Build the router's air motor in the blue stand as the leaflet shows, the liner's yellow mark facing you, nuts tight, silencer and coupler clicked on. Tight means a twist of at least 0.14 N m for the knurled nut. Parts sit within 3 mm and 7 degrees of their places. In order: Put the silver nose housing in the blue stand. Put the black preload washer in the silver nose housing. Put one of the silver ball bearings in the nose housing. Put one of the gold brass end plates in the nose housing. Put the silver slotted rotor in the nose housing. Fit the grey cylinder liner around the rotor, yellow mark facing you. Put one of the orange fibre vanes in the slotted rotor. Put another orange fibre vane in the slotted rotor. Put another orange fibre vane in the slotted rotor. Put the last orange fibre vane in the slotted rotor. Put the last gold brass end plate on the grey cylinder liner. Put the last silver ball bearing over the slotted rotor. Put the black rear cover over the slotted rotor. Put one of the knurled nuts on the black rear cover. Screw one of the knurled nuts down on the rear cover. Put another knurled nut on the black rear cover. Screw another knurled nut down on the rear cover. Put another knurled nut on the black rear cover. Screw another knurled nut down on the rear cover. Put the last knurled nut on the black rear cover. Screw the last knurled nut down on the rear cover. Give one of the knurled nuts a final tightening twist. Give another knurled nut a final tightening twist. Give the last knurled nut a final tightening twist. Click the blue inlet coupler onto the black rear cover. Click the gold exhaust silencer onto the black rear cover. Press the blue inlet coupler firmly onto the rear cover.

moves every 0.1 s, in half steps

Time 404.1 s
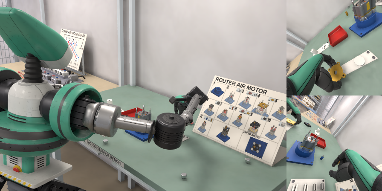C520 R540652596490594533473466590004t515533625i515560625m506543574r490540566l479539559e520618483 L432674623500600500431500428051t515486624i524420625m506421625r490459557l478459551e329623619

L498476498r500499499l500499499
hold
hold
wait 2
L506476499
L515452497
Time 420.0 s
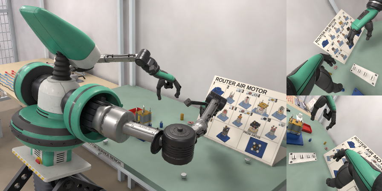C520 R564647569502596529507471595063t515510624i523589625m506587625r490540566l479539559e525616457 L526634604509600503402510482067t515494625i524413625m506413625r491460566l478461559e425599635

R456494591490514500500t500507500i500488500m500488500 L419530601501540484500e364548569
R465496597487518502500i500489500m500495500 L419530601499544482500e362552551
R473502599487518502500i500495500m500495500 L420536599499544482500e370550532
R481506600487518502500t500503500i500497500 L422536599497542483500
R485512599487518502500t501506499i500497499m500496499 L427538594495538485500
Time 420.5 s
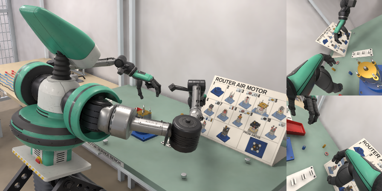C520 R556648596503599516523483596046t515516624i523577625m506577625r490540566l479539559e533619480 L505642631526597495406526521067t515494625i524413625m506413625r491460566l478461559e390612647

R489518600487518502500t500501500i500499500m500499500 L434538587494532487500
R497524599487518502500t501504500i500497500m500497500 L446536571496526491500
R503530598489518502500t500498500i500501500m500501500e492494615 L456532557497520493500
R509536591489516502500t500499500 L470530539497512495500
R514540584491514502500 L481526525498506498500
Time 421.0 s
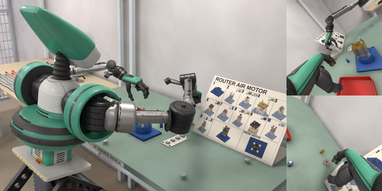C520 R556656622501600504538495592043t515518624i523576625m506576625r490540566l479539559e532619511 L493651646532594487414534537067t515494625i524413625m506413625r491460566l478461559e377620646

R519542571493512503500 L492514511
R524542558496510501500
R525540541496508501500
R523538527
R514534513
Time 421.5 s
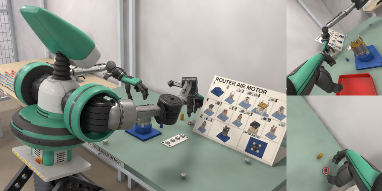C520 R562666634500600500544500590044t515518624i523576625m506577625r490540566l479539559e523620532 L493653647532594487414534537067t515494625i524413625m506413625r491460566l478461559e376621646

R506528503
R502516498
hold
hold
hold
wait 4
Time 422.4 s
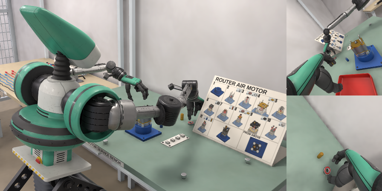C520 R562669634500600500544500590044t515518624i523576625m506577625r490540566l479539559e522621533 L493653647532594487414534537067t515494625i524413625m506413625r491460566l478461559e377621646

hold
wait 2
R498514500
R496528499
R496532499
R498530500
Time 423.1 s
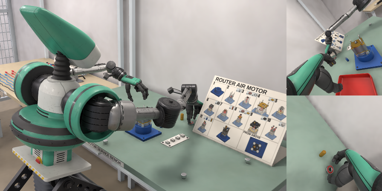C520 R561675634500600500544500590044t515518624i523576625m506577625r490540566l479539559e521623533 L493653647532594487414534537067t515494625i524413625m506413625r491460566l478461559e377621646

R500528500
R500522500
R498510500
hold
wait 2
Rt500505500i501496500m500495500
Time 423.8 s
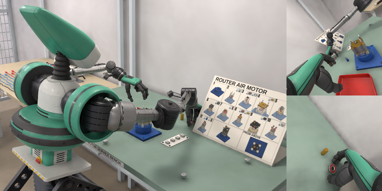C520 R561678634500600500544500590044t515518624i523576625m506577625r490540566l479539559e521625533 L493652647532594487414534537067t515494625i524413625m506413625r491460566l478461559e377621646

Rt500510500i501490500m500490500
Rt500503500i500499500m500499500
Rt501508499i499498500m500498500r500501498l500500498
Rt501511498i499497500m500497499r500500497
Rl501500497
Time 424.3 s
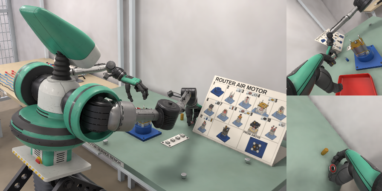C520 R561678634500600500544500590029t515527624i523571625m506571625r490540564l479539558e521625533 L493653647532594487414534537067t515494625i524413625m506413625r491460566l478461559e377621646

R500496500r500500497l501501497
R500484498t500506499i500495499m500495499r500500497
R500468500r500500497l500500498
R500460500t500507499r500500497l500500498
R500468500t500508498l500500498
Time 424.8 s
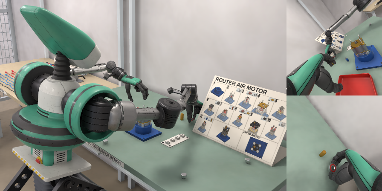C520 R561673634500600500544500590026t515528624i524569625m506569625r490540560l479540554e521623533 L493653647532594487414534537067t515494625i524413625m506413625r491460566l478461559e377621646

Rr500501497l500501498
hold
hold
Ri499496499m500495499r499501499l500501499
R498494498
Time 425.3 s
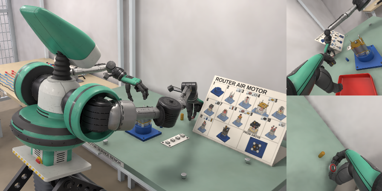C520 R561671634500600500544500590026t515528624i524569625m506569625r490541557l479541552e522623533 L493653647532594487414534537067t515494625i524413625m506413625r491460566l478461559e377621646

R494476497500502500500e507484493
R487454493500504500500r500501499l500501499
R465438483500508500500
R440434472500512500500
R417434464500516500500
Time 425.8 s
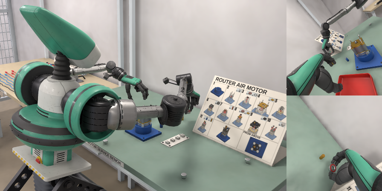C520 R554659631500600501549499587026t515528624i523569625m506569625r490542556l478542551e526618526 L493653647532594487414534537067t515494625i524413625m506413625r491460566l478461559e377621645

R402438459498518500500
R397444456498520500500e516474469
R395450455500522502500e510476480 L500500500
R393454455500522502500e503480494
R391456454498520502500e499480504 L500500500500502500500
